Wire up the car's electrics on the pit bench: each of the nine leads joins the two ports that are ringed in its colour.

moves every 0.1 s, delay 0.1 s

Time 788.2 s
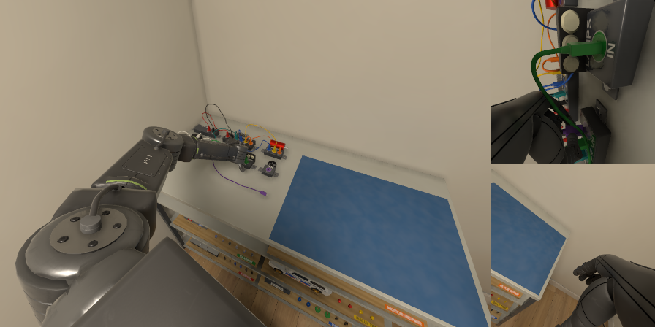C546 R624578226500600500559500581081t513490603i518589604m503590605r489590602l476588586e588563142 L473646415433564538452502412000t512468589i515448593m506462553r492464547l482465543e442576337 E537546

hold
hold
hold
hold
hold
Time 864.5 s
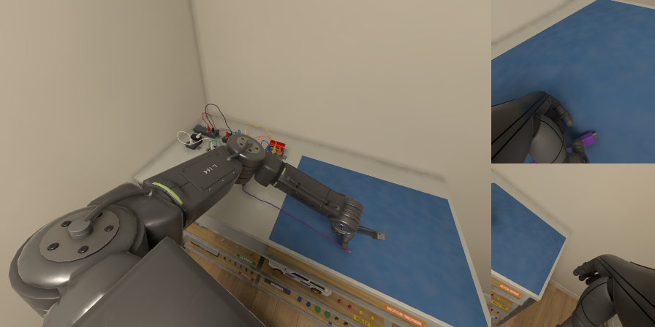C546 R624578226500600500559500581081t513490603i518589604m503590605r489590602l476588586e587563142 L576649307513593465448476418012t514478590i514444592m506463562r492466555l482467550e491576329 E537546

L496497496515501485500
L496497496515501486500e493509500
L497498497510501490500
hold
hold
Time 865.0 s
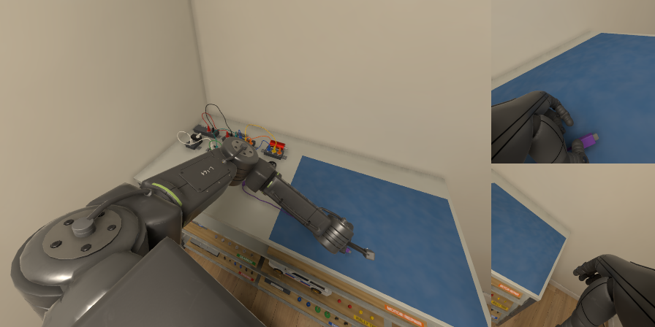C546 R624578226500600500559500581081t513490603i518589604m503590605r489590602l476588586e587563142 L575649306528594480445499416012t514478590i514444592m506463562r492466555l482467550e489579329 E537546

L499500500501500499500
hold
hold
hold
L497501497504502497500t500495500i500505500
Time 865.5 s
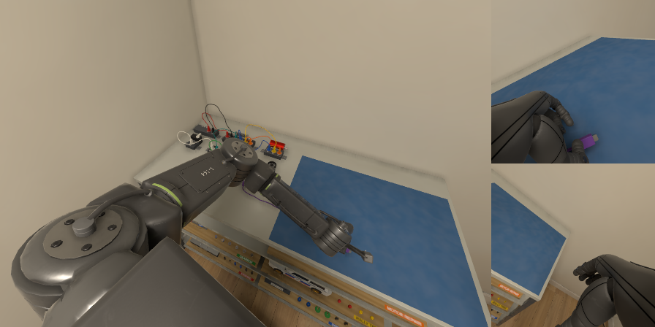C546 R624578226500600500559500581081t513490603i518589604m503590605r489590602l476588586e587563142 L576649306529594481445500416012t514478590i514444592m506463562r492466555l482467550e488580329 E537546

L495503495508504494500t500497499i500503499
L494505493511505492500t500499500i500502500
L494506493512505491500i500501500
L494506492513505490500t501497499i501505499m500500499r500500499l500500499
L494506493512505491500t500497500i500502500m500500501r500501501l501500500e497512496
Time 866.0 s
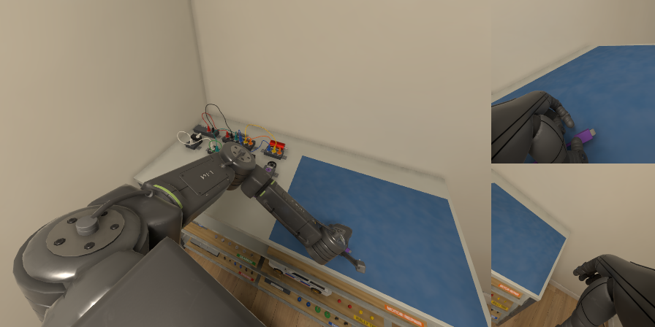C546 R624578226500600500559500581081t513490603i518589604m503590605r489590602l476588586e587563142 L574651304536593491441516421008t514475590i515447591m506463562r492466555l482467550e486585328 E537546

L496504495509504493500t501497499i501503499m499500500r500501500l500500499
Lt500500501i500499501m500500501r500500501l500500501
L499500499t500500499i500502499l500501500
Lt501495498i501505498m500500498r500499498l500500498
Lt500500501i500499500m499500500r500500501l501500500
